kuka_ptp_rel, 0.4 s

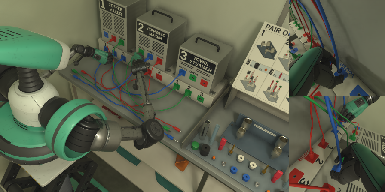R joints 57 24 -55 90 37 -41 -62, 657 2 130, 91 -5 -42, 0 99 -14, 12, tips 15 27 124, 15 66 126, 6 43 74, -10 40 66, -22 39 59. L joints 27 28 -8 87 56 -52 -125, 655 278 39, 91 17 -37, -3 93 37, 14, tips 15 -27 124, 15 -68 125, 6 -44 74, -10 -40 66, -21 -39 59. Torso joints 291. Base. Camera -240 -652 983, 57 41 -71, 62 -79 4

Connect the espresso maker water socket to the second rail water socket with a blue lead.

R: PTP_REL {A1 1.13, A2 1.04, A3 -0.60, A4 0.16, A5 4.99, A6 1.06, A7 -3.33}
R: GRIP(8.8)
R: SET_thumb({thumb_x 0.1, thumb_y 3.7, thumb_z -0.4})
R: SET_index({index_x 0.5, index_y -3.9, index_z -0.1})
L: PTP_REL {A1 -0.04, A2 0.01, A3 0.01, A4 0.08, A5 -0.02, A6 0.00, A7 0.04}
L: GRIP(11.4)
L: SET_thumb({thumb_x -0.2, thumb_y -2.1, thumb_z -0.3})
L: SET_index({index_x 0.2, index_y 1.5, index_z 0.1})
